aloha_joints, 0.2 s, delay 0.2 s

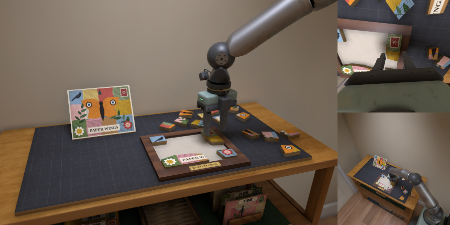R joints 5 36 -15 94 11 51 55, 572 -153 60, 0 0 -100, -98 -18 0, 48. Torso joints 471. Base. Camera 942 545 449, -28 -87 -40, -95 30 1
[0.090, 0.627, -0.264, 1.640, 0.195, 0.898, 0.961, 0.43, 0.471, 0.000, 0.000, 0.000]

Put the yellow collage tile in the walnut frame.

[0.347, 0.630, -0.118, 1.593, 0.087, 0.927, 0.246, 0.43, 0.471, 0.000, 0.000, 0.000]
